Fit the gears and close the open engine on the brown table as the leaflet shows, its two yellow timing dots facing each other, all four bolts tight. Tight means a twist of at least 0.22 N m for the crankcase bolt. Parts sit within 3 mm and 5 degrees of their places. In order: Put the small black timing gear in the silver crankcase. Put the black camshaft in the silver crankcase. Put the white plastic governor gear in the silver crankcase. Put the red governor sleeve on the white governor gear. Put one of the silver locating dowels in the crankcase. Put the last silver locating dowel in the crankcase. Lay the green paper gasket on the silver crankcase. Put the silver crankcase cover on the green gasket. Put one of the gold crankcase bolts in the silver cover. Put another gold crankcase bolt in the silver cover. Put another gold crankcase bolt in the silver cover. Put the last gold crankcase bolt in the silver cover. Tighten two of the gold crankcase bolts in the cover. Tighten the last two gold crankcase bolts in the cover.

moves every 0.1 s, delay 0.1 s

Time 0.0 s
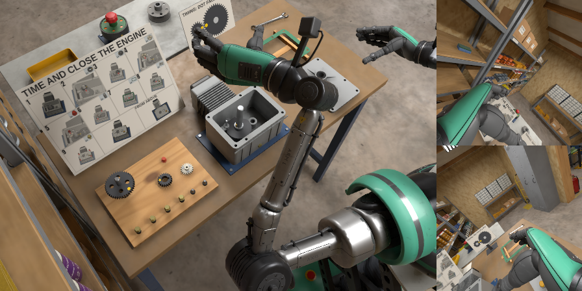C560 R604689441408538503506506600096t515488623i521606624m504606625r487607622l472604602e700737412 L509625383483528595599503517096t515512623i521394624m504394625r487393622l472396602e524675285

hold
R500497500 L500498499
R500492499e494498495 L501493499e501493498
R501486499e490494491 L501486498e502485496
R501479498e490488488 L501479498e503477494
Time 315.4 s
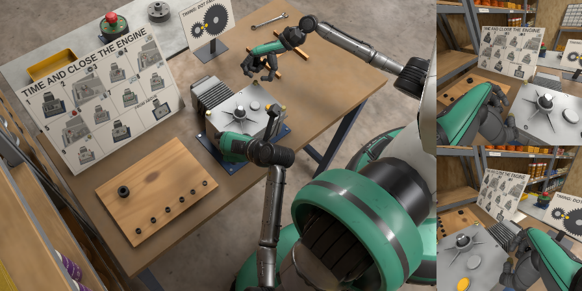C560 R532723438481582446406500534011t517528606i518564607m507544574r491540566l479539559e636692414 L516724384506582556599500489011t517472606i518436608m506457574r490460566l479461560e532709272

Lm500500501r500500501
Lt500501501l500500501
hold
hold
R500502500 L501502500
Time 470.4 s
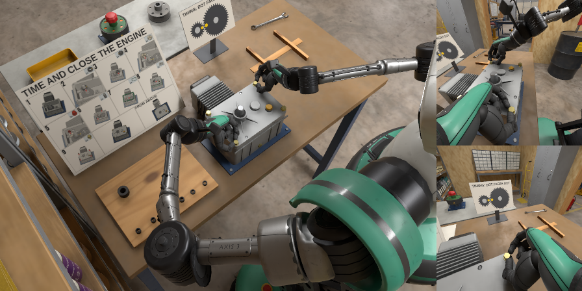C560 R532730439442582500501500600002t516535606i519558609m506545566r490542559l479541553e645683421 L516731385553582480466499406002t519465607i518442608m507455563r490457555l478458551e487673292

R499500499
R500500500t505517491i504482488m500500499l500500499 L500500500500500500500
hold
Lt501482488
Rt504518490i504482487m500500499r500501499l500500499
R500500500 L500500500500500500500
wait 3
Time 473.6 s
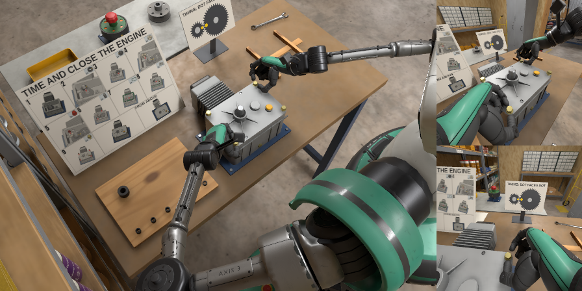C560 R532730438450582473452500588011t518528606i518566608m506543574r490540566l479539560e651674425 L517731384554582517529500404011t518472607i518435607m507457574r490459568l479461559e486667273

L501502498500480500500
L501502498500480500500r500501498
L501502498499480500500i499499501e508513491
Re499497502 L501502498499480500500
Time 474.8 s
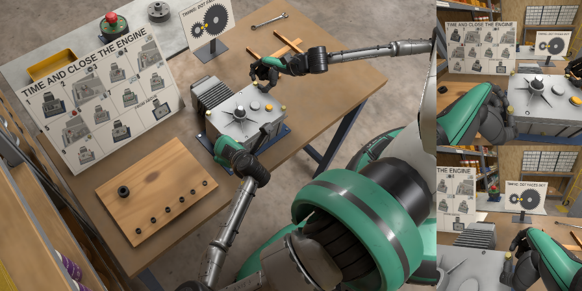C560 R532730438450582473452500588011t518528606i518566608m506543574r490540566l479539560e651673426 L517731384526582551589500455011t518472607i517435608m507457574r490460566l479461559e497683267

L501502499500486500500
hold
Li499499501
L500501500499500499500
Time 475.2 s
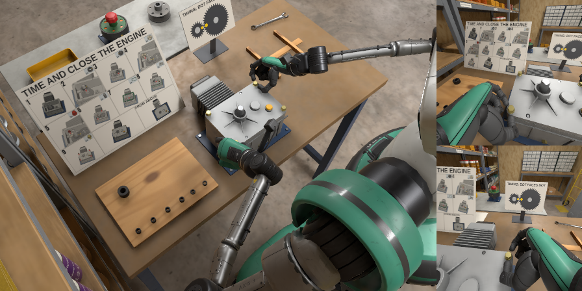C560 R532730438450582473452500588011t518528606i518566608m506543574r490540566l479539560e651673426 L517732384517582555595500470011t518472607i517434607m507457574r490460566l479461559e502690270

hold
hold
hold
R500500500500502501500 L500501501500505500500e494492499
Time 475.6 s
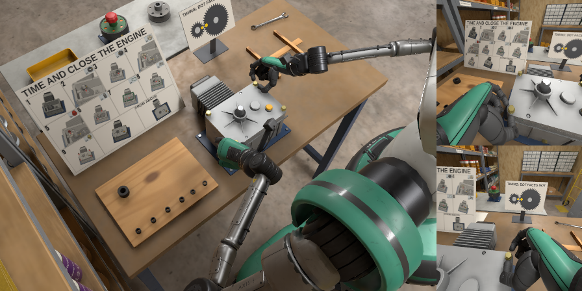C560 R532730438450582473452500588011t518528606i518566608m506543574r490540566l479539560e651673426 L517732384518582554595499470011t518472607i517434607m507457574r490460566l479461559e502690270

R500500500500505501500 L500500502500510500500
L500500502500513500500i499500502
L499500502500512500500
L500500502500508500500
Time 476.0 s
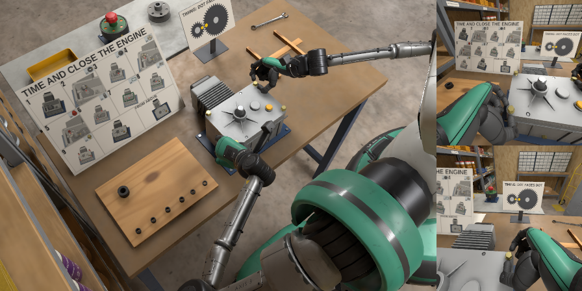C560 R532730438448582475456500590011t518528606i518566608m506543574r490540566l479539560e652674425 L517731384524582552591500458011t518472607i517434607m507457574r490460566l479461559e499686269

hold
hold
Rt500502500i500497500 Lt500497500i500503501
R500499500t500504500i500495500 Lt500495500i501505500
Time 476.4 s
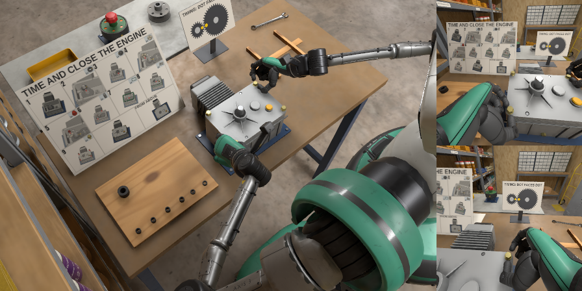C560 R532730438448582475456500590011t518528606i518566608m506543574r490540566l479539560e652674425 L517731384527582551588500453011t518472607i517435608m507457574r490460566l479461559e498684268

Rt500504500 Li501506500
Rt500503500i500500499 Li501506500
Lt500498500i500500499
Rt500502500 Lt500498500
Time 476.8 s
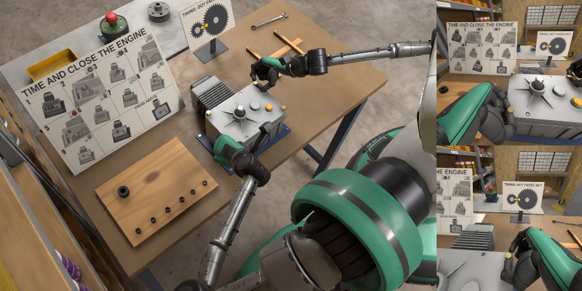C560 R532730438448582475456500590006t518533606i518564607m506543574r490540566l479539560e652674425 L516731384527582551588500453003t518466607i518439609m507457574r490460566l479461559e497684268

Lt500498500
Rt500502500 Lt500497500
Rt500502500
Rt500502500 Lt500501500
Rt500499500i500498500 Lt500496497i501507497m500500499r500500499l500500499
Rt500505496i501493497m500500498r500501498l500500498 Lt501489492i502513493m500500497r500500497l501499498
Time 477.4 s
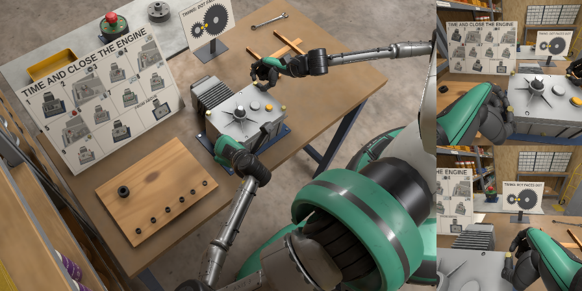C560 R532730438448582475456500590004t518535606i518564607m506543574r490540566l479539560e652674425 L517731384527582550588500453002t518464606i518438608m507457574r490460566l479461559e498684268

Rt501512493i502487494m500500497r500500497l500500497 Lt502483489i503518490l501499497
Rt502516491i503485492m500500497r500500497 Lt502484491i503515492m500500497r500500497
R500500501500501500500m500500497r500500497l501501497 L500500500500501500500i503516491m500500497r500500497l500500498
R500500500500505500500t502517490i503485492m500500497r500500497 L500500501501506500500t501485491m500500497r500500497l500500498
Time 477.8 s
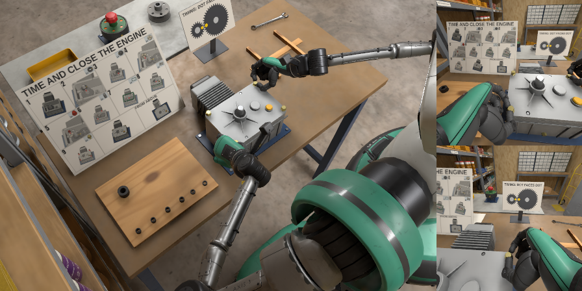C560 R532730438448582475456500590001t518536605i518560606m506543571r490540563l479540556e652674425 L517731384527582550588500453000t519462605i520439608m507457570r490460562l479460556e497684268

R500500500500510500500m500500497r500500497l501501498 L500500502500511500500i502517490m500500497r500500497l500499498
R499500500500513500500m500500497r500500497l500500498 L499501502500514500500m500500497r500499497l501499498
R499501500500514500500i503484490m500500497l500500498 L499501502500514500500
R499501500500514500500m500500497r500501497l500500498 L500501502500514500500t501484490m500500497r500499498l500499498
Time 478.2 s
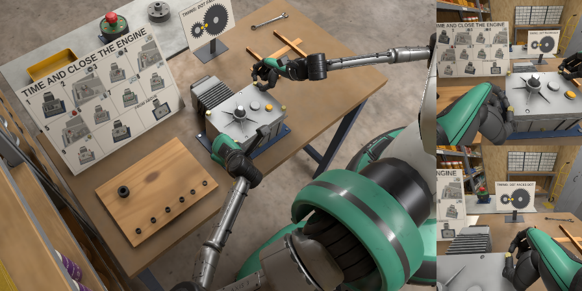C560 R532730438445582482469500595000t517537606i519560607m507544567r490540560l479540554e651677424 L516731384534582546581500441000t519463606i518439607m507457567r490460559l479459553e495680267

R499501500500513500500 L500501502500514500500
R500501500500513500500m500501498l500501498 L500501502500515500500
R500501500500513500500 L501501502500515500500m500499498r500499499l500500499
R499501500499514499500t504516490m500501498r500501499e487507498 L501501502499514500500
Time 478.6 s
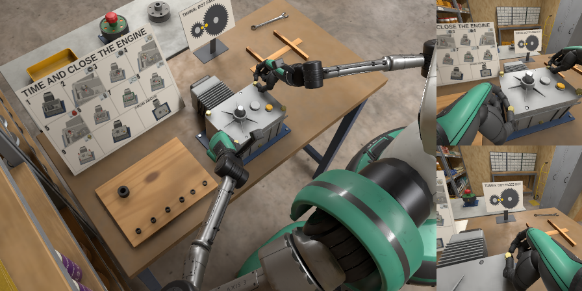C560 R532730438442581493487499599000t516537605i518560607m507544564r490541557l478541551e648681422 L516731384542582539567500426000t519463606i518440607m507457564r490459557l478458552e492675266

R499501500499513499500 L501501502499514500500
R499501500500509500500 L501501502500515500500m500499500r499499499
Rt505517490r500502499 L501501502500514499500
L502501502500509500500
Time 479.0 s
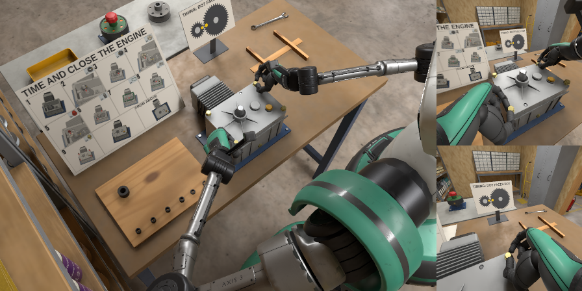C560 R532730438442581502502499600001t516537605i518561607m507545563r490542556l478541551e644684421 L516731384550582529550500413001t519463606i518440607m507455563r490458556l478459551e488669269

hold
L502501502500501500500
hold
hold
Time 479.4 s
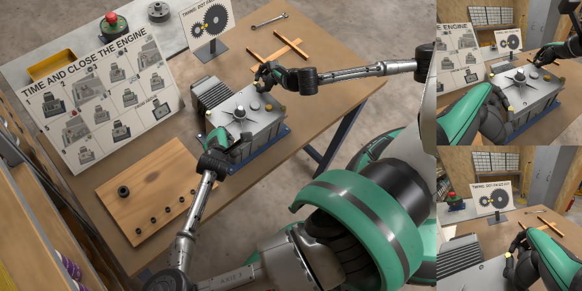C560 R532730438442581502502499600001t516537605i518561607m507545563r490543556l478541551e644684421 L516731384551582527548500412001t519463606i518440607m507455563r489458556l478459551e488668269

L500500501500500500500
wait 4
L500500501
hold
hold
Rt505516491i503485490 Lt499485490
Rt503508496i502492496 Lt500492496i502508496
Rt499500500i499500500 Lt500501500i500501500
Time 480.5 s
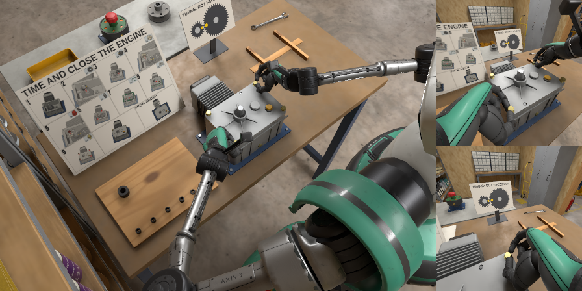C560 R532730438442582502502499600001t517537606i520560607m507545563r490543556l478541551e644684420 L516731384551582527548500412001t519463606i518440607m507455563r489458556l478459551e488668269

Rt499499500i499501500 Li500499500
Rt499498500i499502500 Lt500502500i499498500
Rt500497501i499503500 Lt500502500i499497500
Rt500496501i499504500 L500500500t500504501i499496500
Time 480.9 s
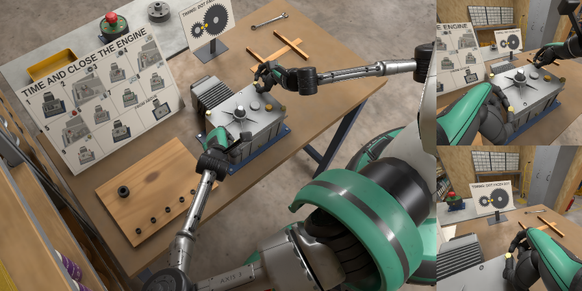C560 R532730438442582501502500600003t516535606i518562607m507545563r490543556l478541551e644684420 L516731384551582527548500412003t519465606i518438607m507455563r489458556l478459551e488668269

Rt500496501 Lt500504500i499496500
Rt500496501
Li500498500
Rt500498500
R500501501500496500500t500499499 L501501500500496500500
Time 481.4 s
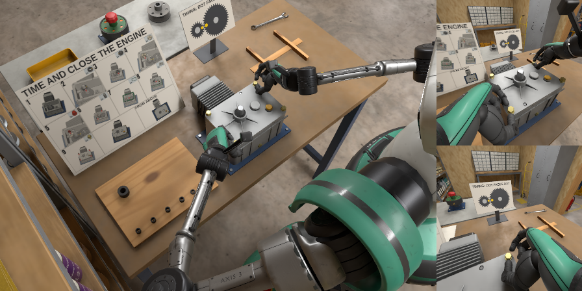C560 R532730438442582501502500600010t516530607i518565607m507545563r490543556l478541551e644684421 L516731384551582527548500412010t519469606i517434607m507455563r489458556l478459551e488668269

R500501502499489499500 L503501500500489500500
R501501502499485499500t499500499 L505501500500483500500
R501500502500484500500t499501500 L504501499500481500500
R501500502500483500500 L502501499500481500500
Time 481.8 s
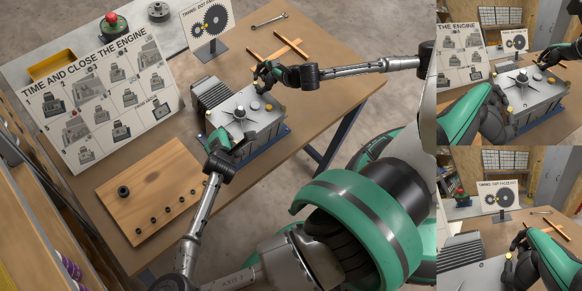C560 R532730438444582492487501599010t516530605i518565607m507545563r490543556l478541551e648681422 L517731385546582535561500421010t519469606i518433607m507455563r489458556l478459551e491673267

R500500502500483500500t499501500 L501500499500481500500i499501500
R500501501500483500500 L501500499499480500500
R500501501500483501500 L501501500500480500500
R500500502500487501500 L501501500500485500500t500499500
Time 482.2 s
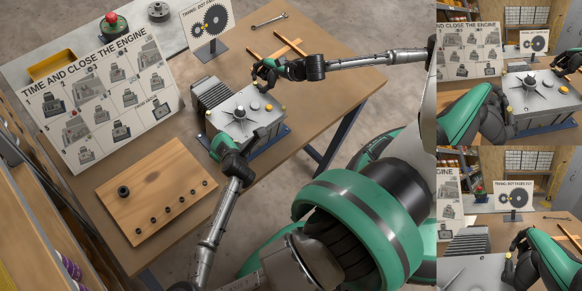C560 R532730438446582481467500594009t516531605i518565607m507545563r490543556l478541551e650677424 L517731384537582544578500437010t519469606i517434607m507455563r489458556l478459551e495679266

Rt498500501
Li499500501
L500500500
hold
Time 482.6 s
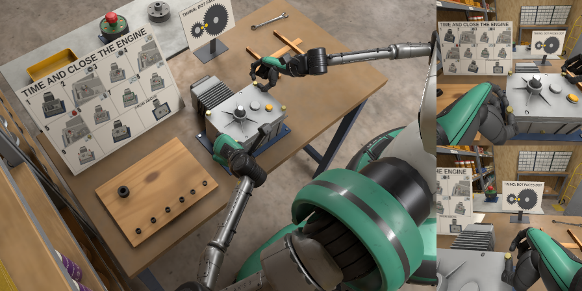C560 R532730439448582475456500590009t516531605i518565607m507545563r490543556l478541551e651675425 L517731385530582549585500448009t519469606i518435607m507455563r489458556l478459551e497683267

R500501500500501500500 L500501500500501500500
R500501498500506499500e498502499 L499501500500506500500e494492500
R500500497500510500500 L499501500500511500500
R499500497500508500500 L499501501500513500500
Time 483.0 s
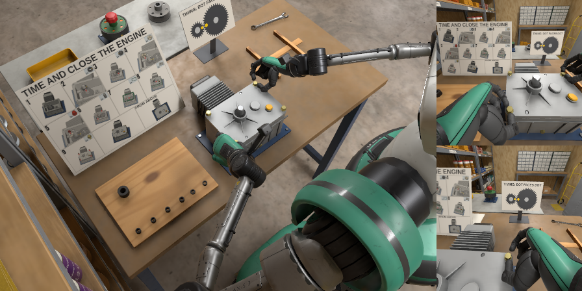C560 R532730438448582476459500591008t515532605i518565607m507545563r490543556l478541551e651675425 L517731384531582548584500445009t519468606i518435607m507455563r489458556l478459551e496682267

R499500499500504500500 L499501501500514500500
L499501501499514500500i499499501
Rt501500500 L499500501499513500500
L500500501500508500500i499498501
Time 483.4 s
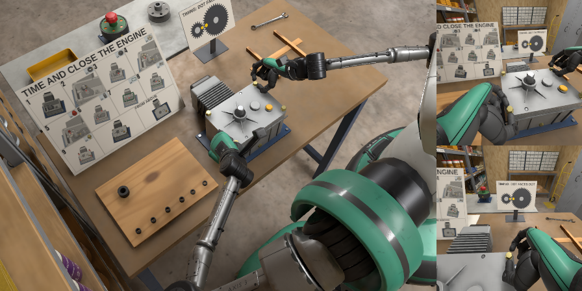C560 R532730438446582480466500594008t515532605i518565607m507545563r490543556l478541551e651677424 L517731384539582541572500431008t519468606i518436607m507455563r489458556l478459551e493676266

hold
hold
Rt502502501i500497500m500499512r500497510l501498509 Lt498498500i500502501m499502511r501502510l501502509
Rt502503501i500496500 Lt498496500i500504500
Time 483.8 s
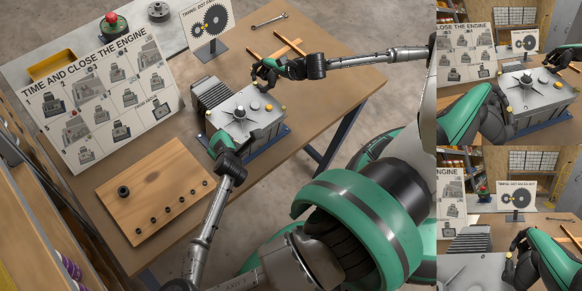C560 R532730438446582480466500594008t516532605i518565607m507545563r490543556l478541551e651677424 L517731384542582538567500426009t519468606i518435607m507455563r489458556l478459551e492675267

Ri500496501 Li501505500
R500500500i501496500l500500502 Li501505500m500499503
Rt500499500i500495500 Lt500502500i500504500
Rt501501498i501496498m500500499l500500499 Lt500500498i500503498l500500499
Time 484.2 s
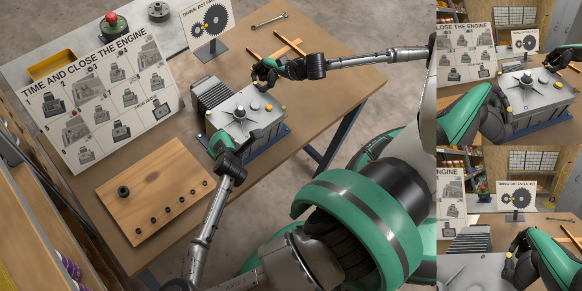C560 R532730438446582480466500594003t517534606i518562608m507544574r490540566l479539560e651677424 L517731384542582538567500426003t517465606i518438608m506457574r490460566l479461560e492675267

Rt501509494i502489493m500500497r500500498l500500498 Lt501492495i502510494m500500497r500500497l500500497
Rt502516490i503484489r500500497l500500497 Lt502485492i503515491
Rt502515492i503486492m500500497 Lt502484491i503516490m500500497r500500497l501500497
Rt502517491i503484491m500500497r500500497l501501497 L501500500t502483491i502518490m500500497r500500497l501499498
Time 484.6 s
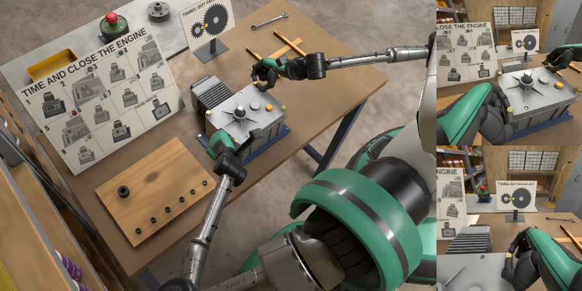C560 R532730438447582480466500594001t519535605i520559607m507544572r490540563l479539557e651677424 L516731384542582538567500426002t518465605i521440607m506456571r491460563l479461557e492675267

Rt501517491i502483490m500500497r500500497 Lt502483491m500500497l501499498
Rm500500497l501501498 Lm500500497r499500497l500500498
Rm500500497r500500497l500500498 Lm500500497l500500498
Lm500500497r500500497l500500498
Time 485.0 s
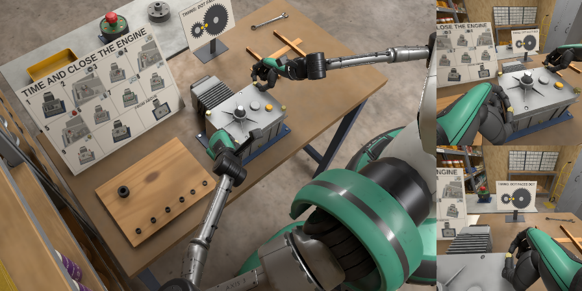C560 R532730438446582480466500594001t518536606i518560608m507544568r491540560l479540554e651677424 L516731384542582538567500426000t518464605i520440608m506456568r490460560l479460554e492674267

R500500499500503500500t502517490m500500497r500501497l500500498 L501501500500504499500
R500500499500508500500 L501501501500509499500i502518489m500500497r500499498l500499498
R500500498500511500500 L501502501500513500500
R500501498500513500500m500501498r499501499l500501499 L501502501500515500500
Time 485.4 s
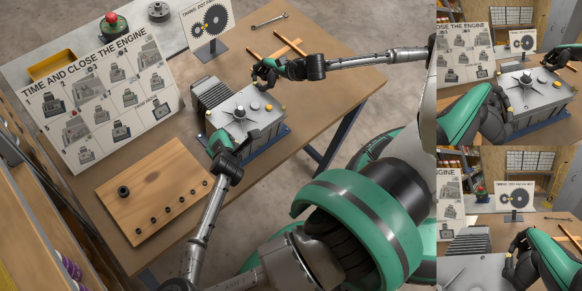C560 R532730438445582484472500596001t517536606i519560608m507544564r491541557l479540552e650679423 L516731384546582535561500421001t518464606i519441608m506456564r490459558l479459552e490672267

R500501498500513500500 L501502501500515500500t502483490m500499499r500499499l500499499
R500501498500513500500 L501501501500515500500
R500501499500510500500t504516490i503482487r500502499l500501499 L501501501500511500500
R500501499 L501501501500506500500i503517489r499499499
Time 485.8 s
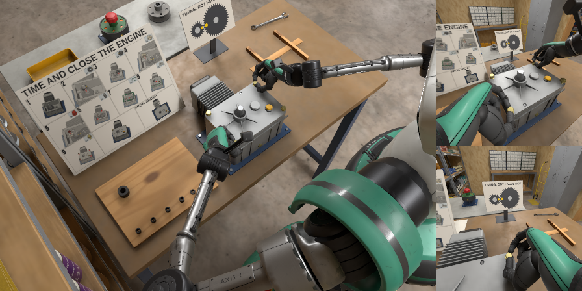C560 R531730438443582493487500599001t516536605i519560608m507545563r490542556l478541551e647682422 L516731384551582526546500411001t519464606i519441608m506455563r490458557l478458551e488668270

hold
hold
R500500499500501500500 L502502500500501500500
R500500499500504500500 L501502500500505500500
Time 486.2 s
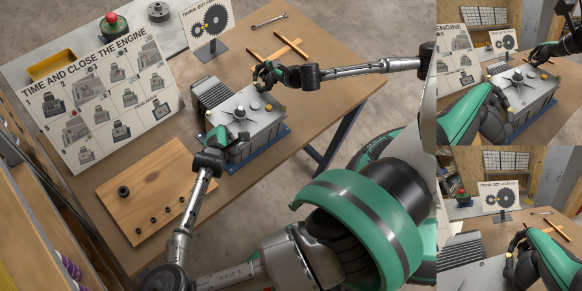C560 R532730438443582495492500600001t516537605i520560608m507545563r490543556l478542551e646683421 L516731385552582524542500409001t518464606i518441607m506455563r490458556l478458551e487667271

R500500499500508500500 L501502501500509500500
R500500499500511500500e490505498 L501502501499512501500
R499500499500511500500 L501502501500513501500
R499500499500511500500t505516491i502481487 L501502501500513500500
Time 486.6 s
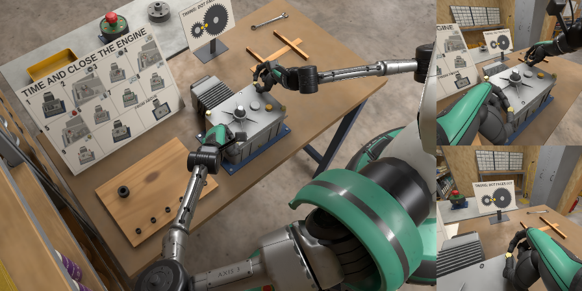C560 R532730438443582500500500600001t516537605i520560609m507545563r490544556l478542551e644684420 L516731385554582519533500405002t519465606i518441607m506455563r490458556l478458551e486666273

R500500499499510500500 L502501501500512500500
R500501499500507500500 L502501501500508500500
L502501500
hold
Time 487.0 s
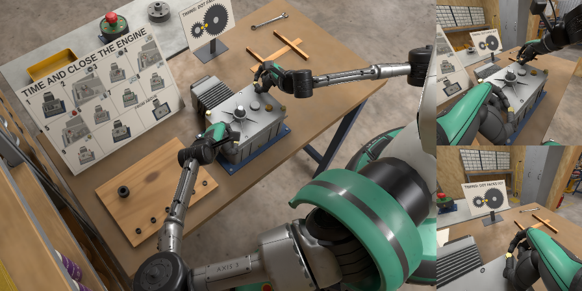C560 R532730438443582507512500599001t516536605i519560609m507545563r490544556l478542551e641686419 L516731385556582510518500402002t519465606i518441607m506455563r490458556l478458551e485666276

R500501500499501500500
hold
Lt500482488i503517490r500499500
L500500500500500500500
hold
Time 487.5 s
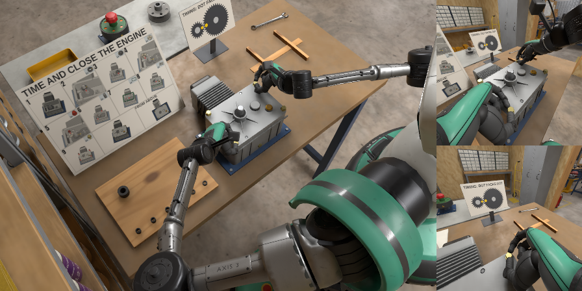C560 R532730438443582508513500599001t516536605i519560609m507545563r490544556l478542551e640686419 L516731385556582510518500402002t519465606i518441607m506455563r490457556l478458551e485666276

hold
Rt506516491i503481486
L500500500500500500500
hold
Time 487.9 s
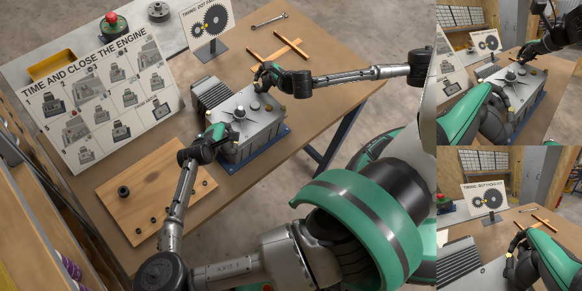C560 R531730438443582508513500599001t516536605i519560609m507545563r490544556l478542551e640686419 L516731385557582510519500402002t519465606i520441608m506455563r490457556l478458551e485666276

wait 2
Rt505511495i502486491 Lt500487492i501513493
Rt501503499i500495498 Lt500496498i500504498
Rt500499500i500501500 Lt500501500i500499500
Rt500498500 L500500500t500502500
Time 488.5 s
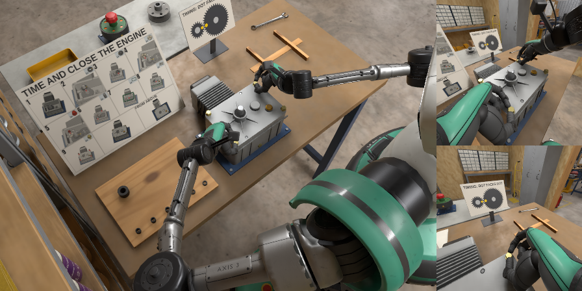C560 R532730438443582508513500599001t516536605i519560609m507545563r490544556l478542551e640686419 L516731385556582510519499402002t519465606i519440608m506455563r490457556l478458551e485666276

Rt500497500i500502500 Lt500503501i500497500
Rt500497501i500503500 Lt500504501i500497500
Rt500495500i499506500m500499502r500499502l500499501 Lt500505500i500495500m500501503r500501502l500501501
Rt501495501m500499506r500498504l500498504 Lt499504500i499496500m500501506r500500504l501502505
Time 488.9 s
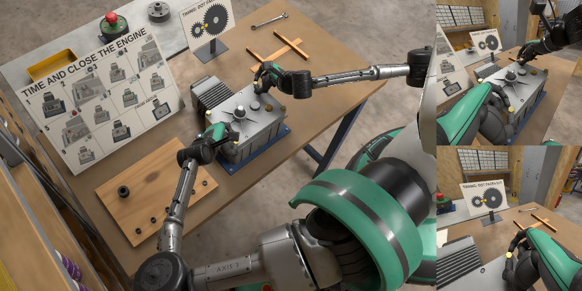C560 R532730438443582508514500599005t516533605i519563608m507545563r490543556l478542551e640686419 L516731384557582510518499402007t519468607i519437608m506455563r490457556l478458551e485666276

Rt501495501i499502499r500498507l501497504 Lm500500506r500501504l500501503
Rt501496502m500500506r500500504l501499505 Lt499501500i499499500m500500506l501501505
Rt501497501m500500506r500500504 Li499500500m500500505r500503504l500501504
Rt501498501l500500503 Lm500500504r500502504
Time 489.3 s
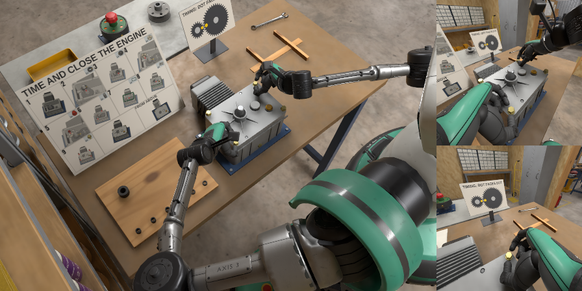C560 R532730438443582508514500599012t517528606i518566607m507544570r490542562l479539556e640686419 L516731385557582510518500402011t518471607i518434608m506456571r490458561l478460556e485666276

Lr500501504l500501502
Rr500500502l500500502 Ll501500501
Rr500499501 Lm500500501r500500502l501500501
Rt500501500r500499501
R500499500500495500500r500499501 L502501500500496500500
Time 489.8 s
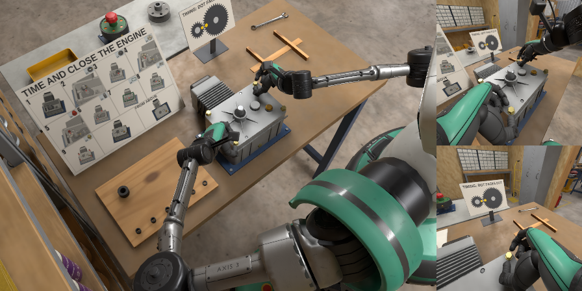C560 R532730438443582508514500599013t518527607i518566607m507544574r490541565l478540559e640686419 L516731385557582510518500402012t518472607i518434608m506456574r490460566l479461559e485666276

R499499500500488500500m500500501 L506502500500489501500
R499499501500482500500 L508502499500484501500
R500499501500480500500 L506502498500482500500
R501499501500485500500 L504502498500481499500
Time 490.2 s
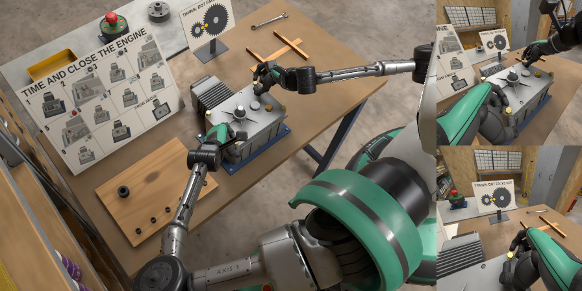C560 R531730438443582498496500600012t518528607i518566607m507544574r490540566l478540559e644684420 L517731385553582519534500406011t518472607i518434607m506456574r490460566l479461559e486666274

L502502498500480500500i499500501
R500500500500498501500 L501502498500480500500
L500502499500480500500
R500500500500500500500 L499502499499481500500
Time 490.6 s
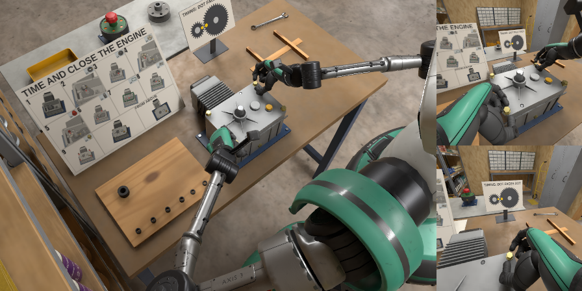C560 R531730438443582492486500599012t518528607i518566607m507544574r490540566l478540559e647682422 L518731385547582533557500418011t518472607i517435608m506456574r490460566l479461559e489670269

L500502499499480500500
L500502499500480500500
L501502499500480500500e510518502
L501502499499480500500
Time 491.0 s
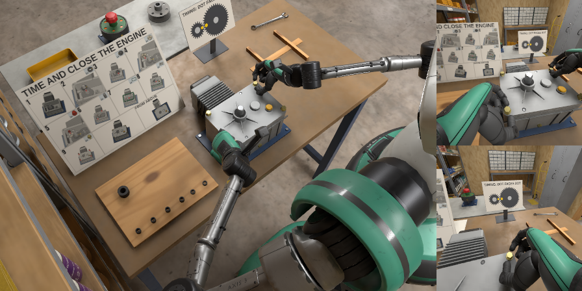C560 R531730438443582492486500599012t518528607i518566607m507544574r490540566l478540559e647682422 L518731385537582545577501436011t518472607i517435608m506456574r490460566l479461559e493677267

L501502499499480500500
L500502499499480500500
L501502499500481500500
L501502499500481500500
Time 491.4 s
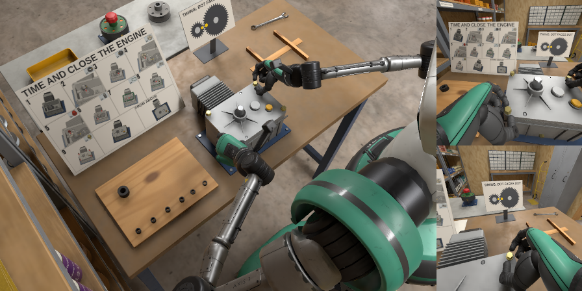C560 R531730438443582492486500599012t518528607i518566607m507544574r490540566l478540559e647682422 L518731385522582553592500462011t518472607i517435608m506456574r490460566l479461559e499687270

L501502498499480500500
L501502498499480500500i499500500
L501502499499480500500e517520517
L501502500499485500500
